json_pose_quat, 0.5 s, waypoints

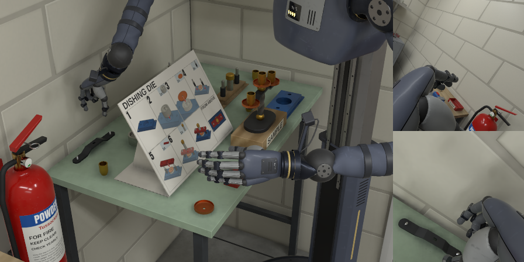R 507 -475 151, 0 0 -100, 45 -89 0, 36, tips 15 12 124, 15 83 126, 6 43 74, -10 41 66, -21 39 60. L 476 133 303, 36 -91 -18, -90 -29 -32, 96, tips 15 12 123, 21 -106 124, 4 -106 125, -13 -107 122, -28 -104 102. Base. Camera 1092 981 989, -47 -72 -51, -83 56 -2
{"right": {"position": [0.507, -0.475, 0.151], "rotation": [0.000, -0.973, -0.231, 0.001], "gripper": 0.036, "thumb": [0.015, 0.012, 0.124], "index": [0.015, 0.083, 0.126], "middle": [0.006, 0.043, 0.074], "ring": [-0.010, 0.041, 0.066], "little": [-0.021, 0.039, 0.060]}, "left": {"position": [0.476, 0.133, 0.303], "rotation": [0.268, 0.558, -0.530, 0.580], "gripper": 0.096, "thumb": [0.015, 0.012, 0.123], "index": [0.021, -0.106, 0.124], "middle": [0.004, -0.106, 0.125], "ring": [-0.013, -0.107, 0.122], "little": [-0.028, -0.104, 0.102]}, "base": [0.000, 0.000, 0.000]}

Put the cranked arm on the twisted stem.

{"right": {"position": [0.511, -0.495, 0.088], "rotation": [0.000, -0.973, -0.231, 0.000], "gripper": 0.026, "thumb": [0.015, 0.018, 0.124], "index": [0.015, 0.074, 0.126]}}
